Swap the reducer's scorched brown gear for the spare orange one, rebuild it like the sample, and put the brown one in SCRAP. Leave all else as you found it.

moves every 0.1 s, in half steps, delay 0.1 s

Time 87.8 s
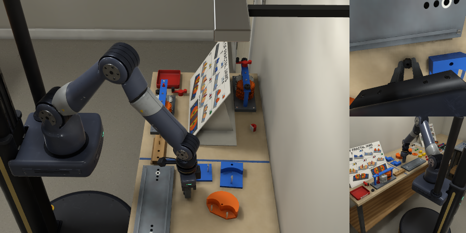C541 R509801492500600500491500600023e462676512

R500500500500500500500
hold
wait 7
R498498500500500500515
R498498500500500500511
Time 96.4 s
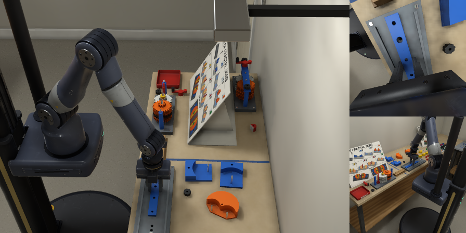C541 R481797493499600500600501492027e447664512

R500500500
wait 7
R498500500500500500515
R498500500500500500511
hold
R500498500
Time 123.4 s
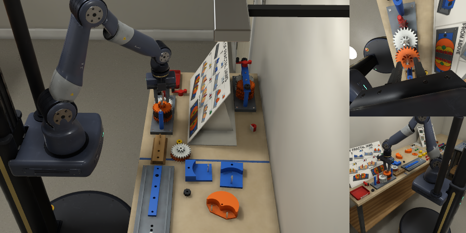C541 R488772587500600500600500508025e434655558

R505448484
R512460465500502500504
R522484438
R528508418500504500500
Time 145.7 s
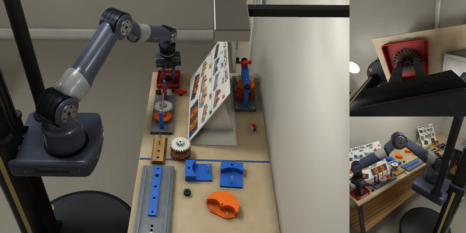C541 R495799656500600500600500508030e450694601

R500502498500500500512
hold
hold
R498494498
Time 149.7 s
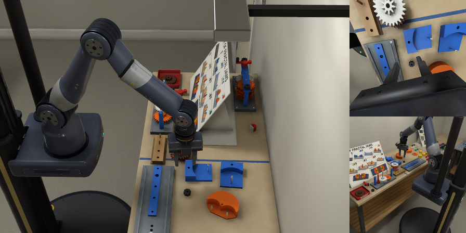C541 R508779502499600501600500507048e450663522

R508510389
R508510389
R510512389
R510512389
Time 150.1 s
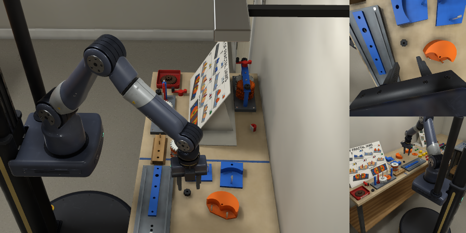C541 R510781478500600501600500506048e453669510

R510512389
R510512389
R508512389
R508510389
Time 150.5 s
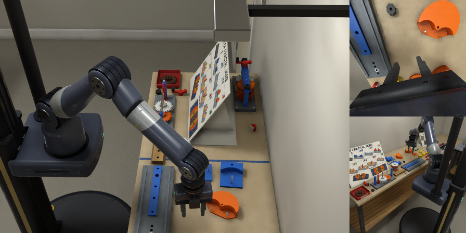C541 R512784454500600501600500506048e456679497

R510510391
R509514397
R507530421
R504542448
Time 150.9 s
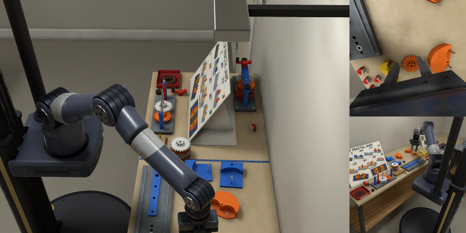C541 R514788428500600501600500506048e459698481

R502530476
R500510494
hold
hold
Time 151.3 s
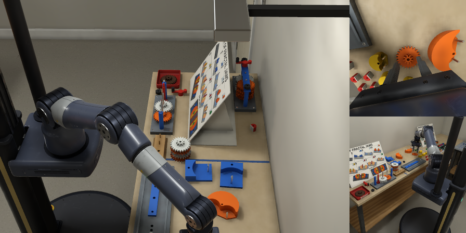C541 R515793423500600500600500506048e460703479

hold
hold
R498496504
R498496506
hold
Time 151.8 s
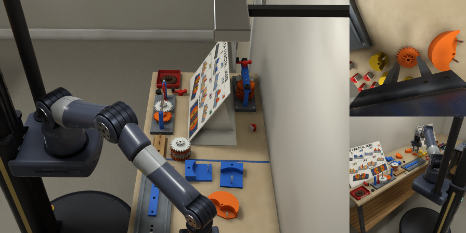C541 R515793424500600500600500506048e460703479

hold
hold
R500508498500488500494
R502518498500478500500
R502522498500478500500
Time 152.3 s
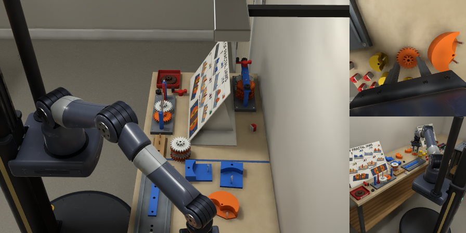C541 R515793424500600500600500509042e460703479

R500522500500482500500
R500518500
R498514502
R498506502
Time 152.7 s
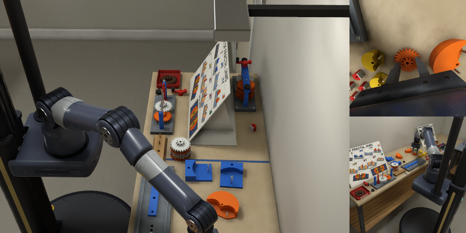C541 R515798423500600501598500522042e461707478

hold
R498498500500500498482
hold
hold
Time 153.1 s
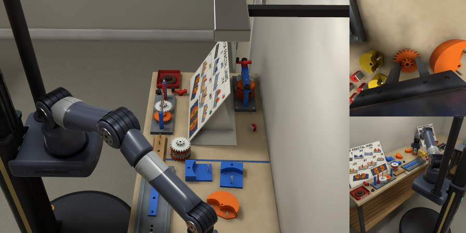C541 R515800423500600501598500522034e461707478

hold
hold
hold
R496472522500500500490
R491450549
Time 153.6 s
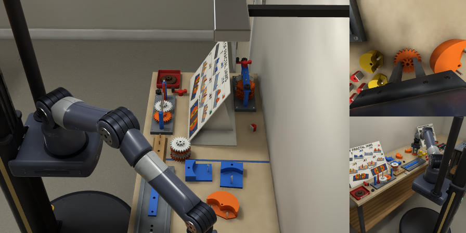C541 R515798425500600501598499522030e461704479

R486450579500502500500
R479468600500504502500
R480474610500506502500
R480476610
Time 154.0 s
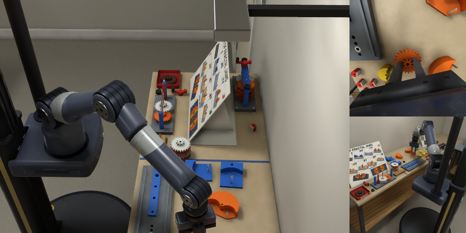C541 R512790445500600500598500519030e458686491

R479478608502504500500
R480476610502506500500
R480476610
R478476610500504500500
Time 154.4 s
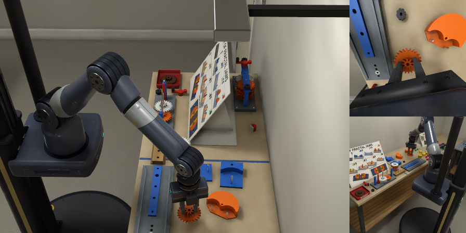C541 R508785468500600500599500516030e454673504

R478478610500504500500
R480478608502504500500
R480476610502504500500
R480476608502506502500
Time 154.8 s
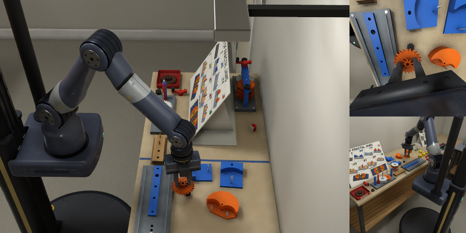C541 R504781492500600500599500513030e448663517

R480478610
R479478608500504500500
R480476608500504500500
R479478608502504500500
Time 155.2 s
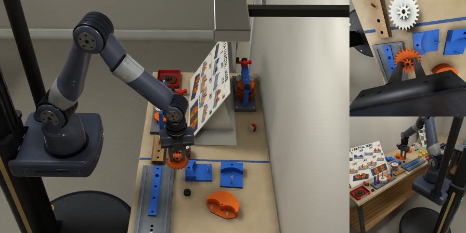C541 R501776512500600499600500510030e444659526

R480478610502504500500
R480478608502506500500
R481478608
R481478608502504502500
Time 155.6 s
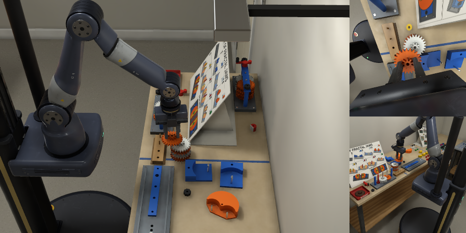C541 R496772536500600500600500506030e437654537

R480478608502504502500
R480476610502504500500
R480476610502504500500
R482478610502506500500
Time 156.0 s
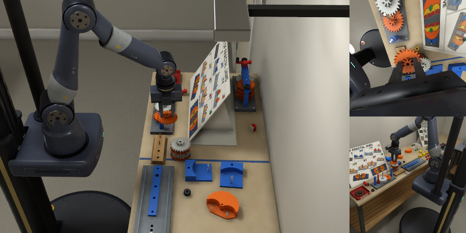C541 R492767563500600500600500503030e431652547

R482478610
R481482604500504500500
R486504581
R492526553502502502500
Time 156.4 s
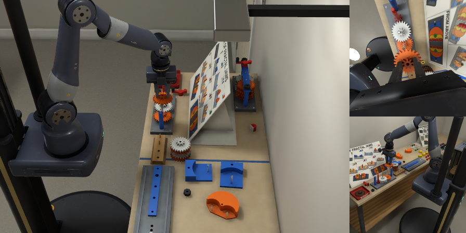C541 R488764584501600499600499500030e430653554

R498528524
R500516506
R500506500
hold
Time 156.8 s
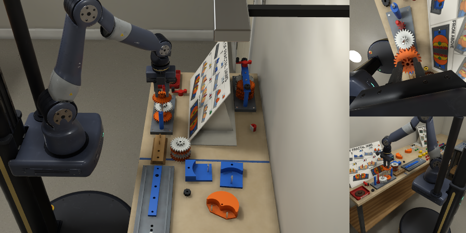C541 R488769587500600500600500500030e433655557

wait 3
R500498496
R500500494
hold
hold
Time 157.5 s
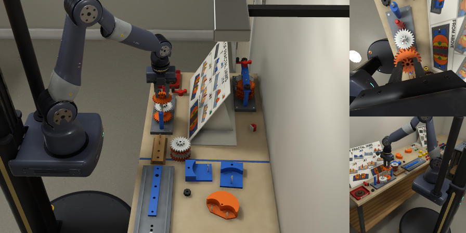C541 R488769587500600500600500500030e433655557

R498498498
hold
R498502498
R496508500
R494516500500502498500
R496520498
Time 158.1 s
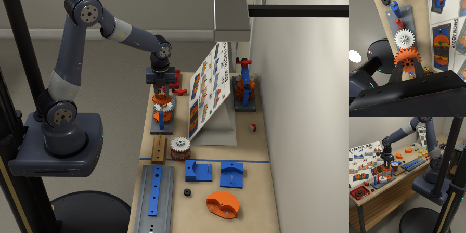C541 R488770587500600500600500499030e433655557

R498522498500500500500
R500524498
R498526498
R498524498
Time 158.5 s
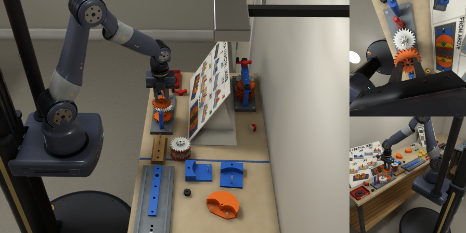C541 R488775587500600500600500499030e435656558

R498528498
R498538498
R498544498
R498538498
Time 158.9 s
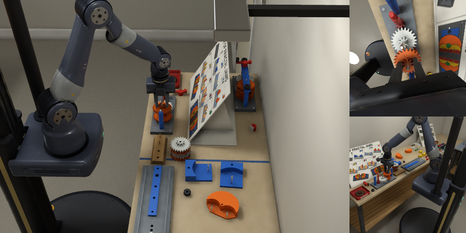C541 R488784587500600500600500499030e441660562

R498528498
R498518498
R498508498
hold
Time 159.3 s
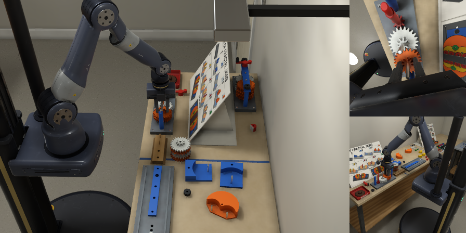C541 R488789587500600500600500499030e444662563

hold
R498502498500500500514
R498502498500500500512
hold
hold
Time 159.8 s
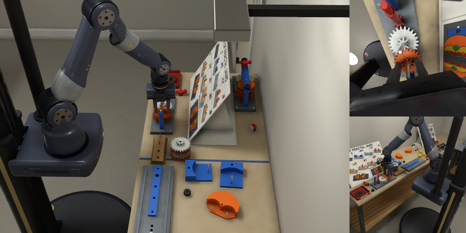C541 R487789587500600500600500499042e444662563

R500486498
R500466498
R500448494
R499438488
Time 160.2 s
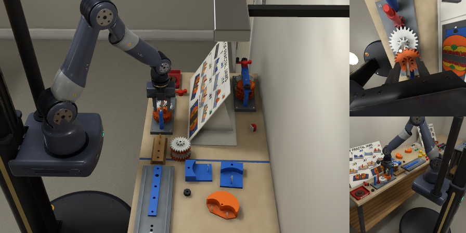C541 R488786587500600500600500499042e442660562

R496442470500500500506
R492458446
R493474424
R492488410
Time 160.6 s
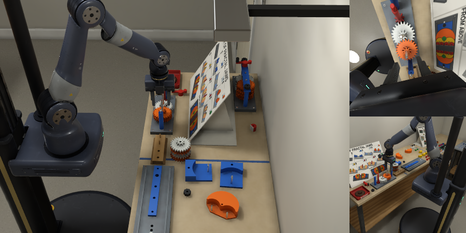C541 R487774581501600500600499499048e434655555

R499496406500498500500
R512500407
R530500412
R544500417
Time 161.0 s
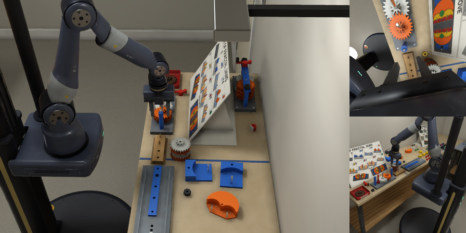C541 R488773559500600501600500500048e432653545

R557500422
R565502427
R560514440498498500500
R541532459
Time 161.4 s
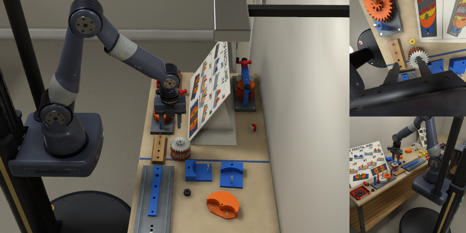C541 R498773545500600501600500500048e439655541

R523532478
R507516491
hold
hold
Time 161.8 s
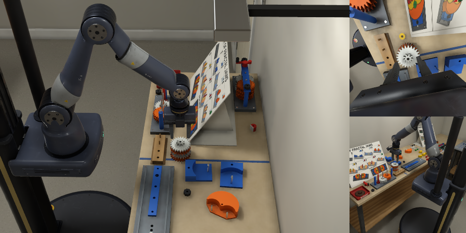C541 R504779539500600500600500501048e446659539

hold
hold
hold
R498500500
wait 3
R500518500500500500494
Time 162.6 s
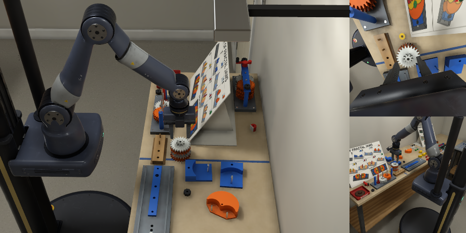C541 R504779539500600500600500501048e446659539

R500536500
R500536500
R500526500
R500512500
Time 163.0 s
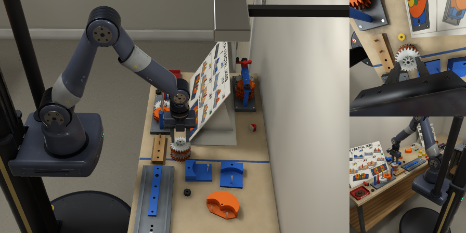C541 R504785539500600500600500501042e450662539

hold
R498498498
R498498498500500500482
hold
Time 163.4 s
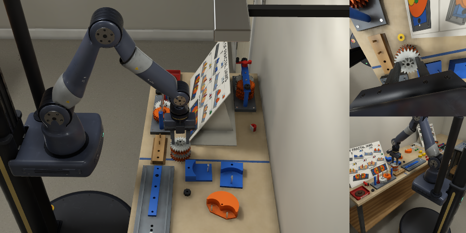C541 R504786539500600500600500501041e451662539

hold
hold
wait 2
R498500500500500498490
hold
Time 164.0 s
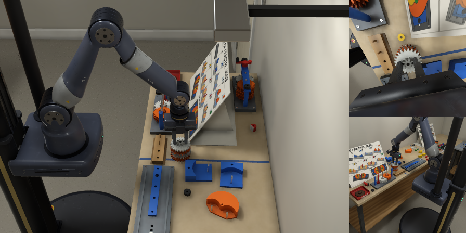C541 R504786539500600500600500501030e451662539

hold
hold
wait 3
R500484498
R500468500
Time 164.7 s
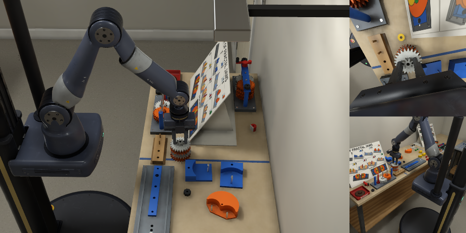C541 R504786539500600500600500501030e451662539

R497446508
R492434523
R485440549500504502500
R479456574502506502500
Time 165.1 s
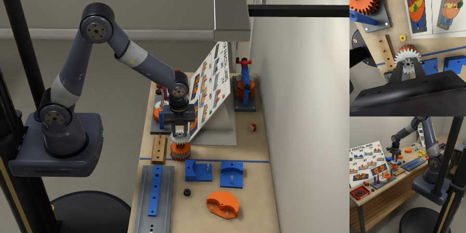C541 R504776542501600500600499501030e444658540

R474468590502506500500
R469474598500506500500
R469476604500506500500
R471478602502506500500
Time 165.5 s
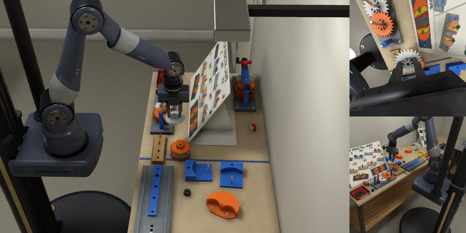C541 R498768563500600499600500496030e435654549

R473478600502506500500
R471476602502506502500
R469476604502506502500
R471482598502506500500
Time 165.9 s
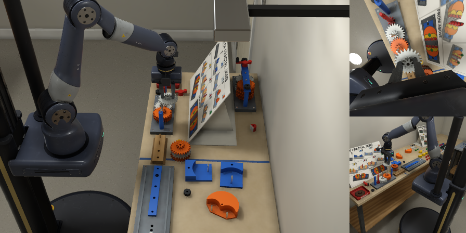C541 R492763585500600500600500491030e432654556

R477504576500504500500
R485528547500504500500
R495538520
R498534504502500500500
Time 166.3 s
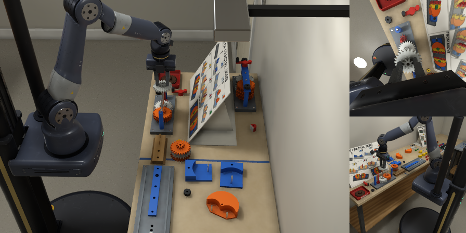C541 R489764599500600499599500488030e432656561

R498520498
hold
R500498496
hold
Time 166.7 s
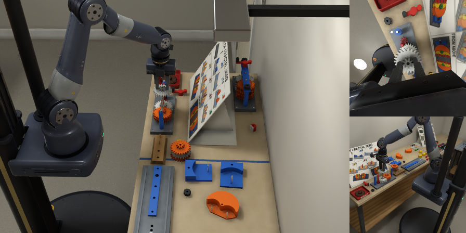C541 R488769600500600500599500488030e435657563

hold
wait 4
R500502496
R500506494
R498516494
